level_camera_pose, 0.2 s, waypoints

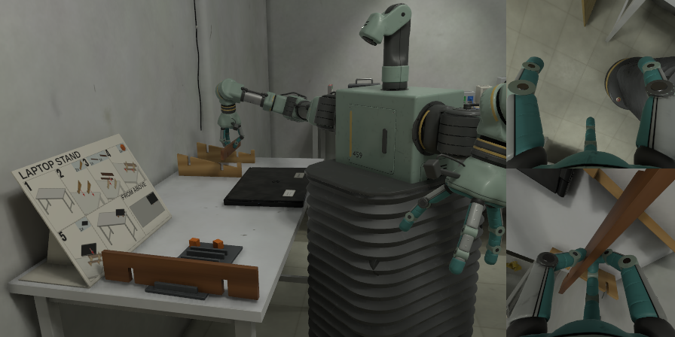R -111 383 1764, -1 98 21, -98 -5 17, 5, tips 0 -15 145, 6 7 143, -3 6 144. L 304 324 642, -34 94 -3, -62 -20 76, 142, tips 0 82 147, 70 -41 147, -71 -41 146. Base. Camera 1245, -1 27 96, 100 5 0
R472596691499598521402495517005t500500500i500500500m500500500 L576581411466594497438480576142t500500500i500500500m500500500 B500500500

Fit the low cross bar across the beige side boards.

R473600698506597522403500525043t500534474i467478463m535474455
